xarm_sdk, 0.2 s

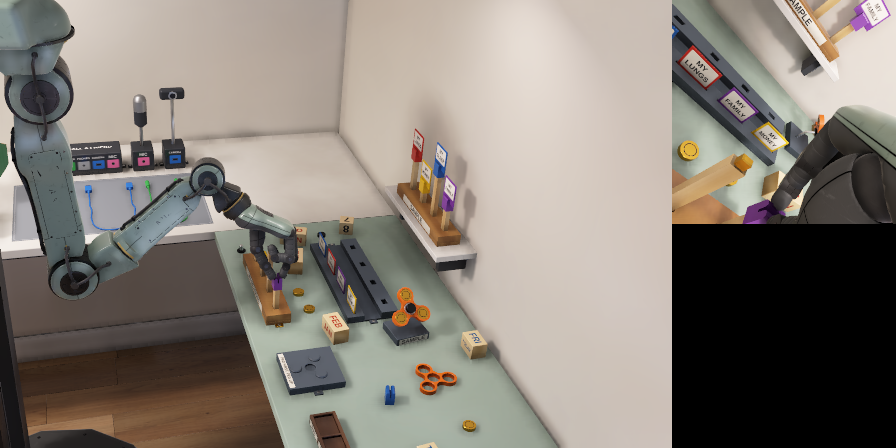R 529 23 898, 11 -27 -96, 99 5 10, 0, tips 17 44 147, 22 69 150, 8 52 88, -13 49 78. Base. Camera 388 -1562 1945, 14 85 -50, 99 -13 6
arm.set_servo_cartesian([528.8, 22.7, 898.1, 174.0, 15.8, 91.1])
arm.set_gripper_position(0)
arm.move_thumb(17.1, 43.5, 147.5)
arm.move_index(21.5, 68.5, 150.3)
arm.move_middle(8.2, 52.2, 88.1)
arm.move_ring(-13.4, 48.7, 78.2)
base.move(0.0, 0.0, 0.0)

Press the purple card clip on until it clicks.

arm.set_servo_cartesian([527.7, 22.0, 876.6, 175.2, 15.8, 91.5])
arm.move_thumb(19.6, 48.3, 146.5)
arm.move_index(22.7, 60.7, 147.8)
arm.move_middle(8.2, 52.1, 86.8)
arm.move_ring(-13.4, 49.1, 77.0)
base.move(0.2, 0.0, 0.0)
